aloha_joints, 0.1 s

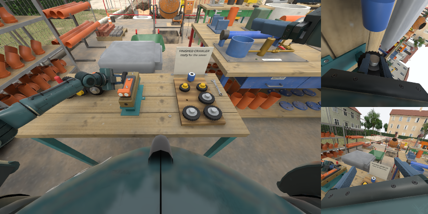R joints 19 71 22 139 -113 55 11, 432 -276 1251, 93 35 -7, 36 -86 36, 110. L joints 56 51 -64 83 72 -28 -76, 656 241 905, 74 -43 -52, 57 0 82, 27. Torso joints 373. Base. Head 0 50. Camera 107 0 1296, 64 0 -77, 0 -100 0
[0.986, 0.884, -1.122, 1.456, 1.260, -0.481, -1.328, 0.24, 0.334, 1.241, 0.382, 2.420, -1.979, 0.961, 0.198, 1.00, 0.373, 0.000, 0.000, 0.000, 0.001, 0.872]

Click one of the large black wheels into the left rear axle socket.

[0.987, 0.887, -1.121, 1.453, 1.271, -0.482, -1.338, 0.40, 0.333, 1.240, 0.381, 2.420, -1.980, 0.961, 0.197, 1.00, 0.373, 0.000, 0.000, 0.001, 0.001, 0.871]
